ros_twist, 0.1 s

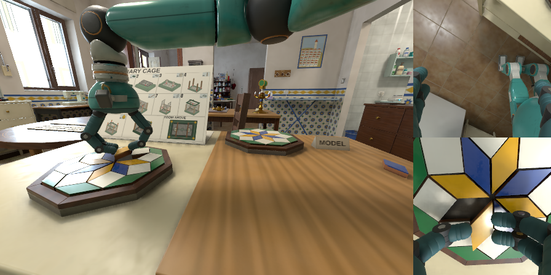R 538 49 35, 0 1 -100, -5 100 1, 20, tips 0 -20 130, 12 18 131, -12 18 131. L 289 357 268, 0 0 -100, 0 -100 0, 126, tips 0 75 145, 12 -74 147, -12 -74 147. Base. Head -19 16. Camera 181 -30 156, 91 -31 -27, -32 -95 0

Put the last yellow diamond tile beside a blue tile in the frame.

right_twist: {linear: {x: 0.000, y: -0.001, z: -0.025}, angular: {x: 0.00, y: 0.00, z: 0.00}}
right_gripper: {position: 0.006}
right_thumb: {thumb_x: 0.000, thumb_y: 0.000, thumb_z: 0.000}
right_index: {index_x: 0.000, index_y: 0.000, index_z: 0.000}
right_middle: {middle_x: 0.000, middle_y: 0.000, middle_z: 0.000}
left_twist: {linear: {x: 0.000, y: 0.000, z: 0.000}, angular: {x: 0.00, y: 0.00, z: 0.00}}
left_gripper: {position: 0.126}
left_thumb: {thumb_x: 0.000, thumb_y: 0.000, thumb_z: 0.000}
left_index: {index_x: 0.000, index_y: 0.000, index_z: 0.000}
left_middle: {middle_x: 0.000, middle_y: 0.000, middle_z: 0.000}
cmd_vel: {linear: {x: 0.000, y: 0.000}, angular: {z: 0.00}}
head: {pan: 0.00, tilt: 0.00}
